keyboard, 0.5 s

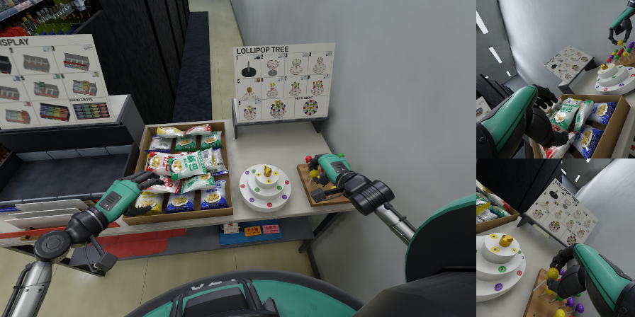R 249 520 363, -4 94 35, -11 -35 93, 20, tips 15 30 124, 23 65 125, 6 65 125, -10 41 58, -21 40 53. L -238 489 268, 26 82 50, -40 57 -72, 64, tips 15 -7 124, 21 -86 125, 4 -86 125, -12 -87 121, -27 -89 109. Base. Camera 676, 0 77 63, 100 0 0

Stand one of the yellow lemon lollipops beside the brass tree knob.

R> a99 r49 w20 x15 ring -1 2 -2 little 0 1 -1 L> x1
